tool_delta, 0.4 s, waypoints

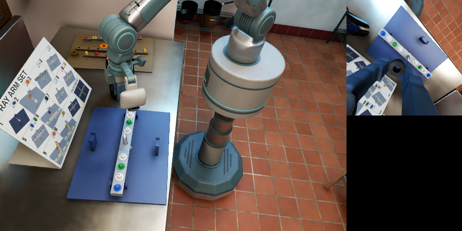R -103 626 577, 1 100 0, 42 0 -91, 34. Base. Camera 1777, 7 76 64, 100 -10 0

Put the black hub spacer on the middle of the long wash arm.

R486543576499499493494
